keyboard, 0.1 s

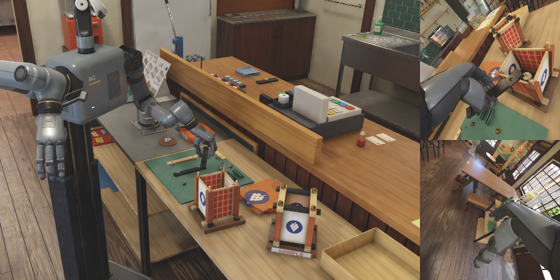R -395 594 1034, 0 100 -1, 17 0 -99, 96, tips 17 -13 122, 29 106 123, 6 107 125, -18 107 121. L -6 908 1678, 1 100 0, -99 1 13, 20, tips 17 -29 124, 25 -66 124, 6 -64 125, -13 -42 57. Base. Camera 1149, 1 45 89, 100 -2 0

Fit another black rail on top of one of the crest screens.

L> r9 s22 q4 x14
